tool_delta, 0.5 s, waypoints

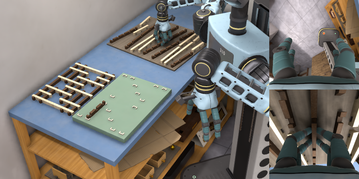R 95 1087 1878, 0 100 0, 68 0 -73, 7, tips 19 -12 130, 19 12 131, -19 12 131, -19 -12 131. L 167 825 913, 0 100 0, -30 0 96, 112, tips 19 65 131, 19 -65 131, -19 -65 131, -19 65 131. Base. Camera 1911, -3 60 80, 100 6 0

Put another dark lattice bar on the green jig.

R498500480500500500493t500511495i500482491m500480490r500519490 L500500500i500500500m500500500r500500500 B500500500
